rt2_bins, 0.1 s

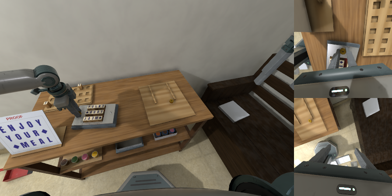R 389 -471 333, 0 0 -100, -29 -96 0, 100. L 499 363 57, 0 0 -100, 96 29 0, 25. Base. Camera 131 -6 589, 65 -4 -76, -6 -100 0

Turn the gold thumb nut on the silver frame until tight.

0 128 128 128 128 128 128 55 129 128 128 129 128 86 215 128 128 128
